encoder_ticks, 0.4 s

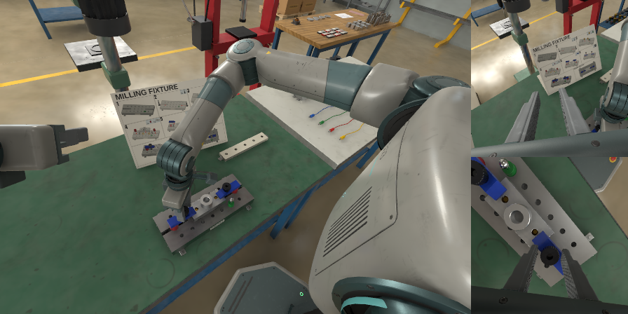R joints 83 11 -109 107 -104 73 -102, 479 32 956, 0 0 -100, -36 93 0, 42. L joints 73 58 -52 127 -98 64 18, 594 165 1316, 50 -61 -61, -77 -64 0, 35. Torso joints 875. Camera 220 255 1603, 29 -60 -75, -84 -54 10
2987,2172,806,3260,866,2874,885,42,2883,2712,1452,3497,935,2773,2248,35,875

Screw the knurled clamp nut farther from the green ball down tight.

3016,2161,772,3259,885,2837,418,42,2883,2712,1452,3497,935,2773,2248,35,875
